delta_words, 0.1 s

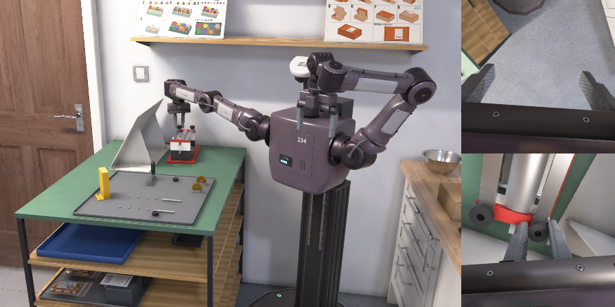R -255 640 2281, 0 100 0, -94 0 -34, 25. L 275 395 1392, 0 100 0, 72 0 -70, 110. Base. Camera 779, 1 33 95, 100 -2 0

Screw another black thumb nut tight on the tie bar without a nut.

R away 1 tipaway 0 open 17 L left 1 tipaway 0 B500500500
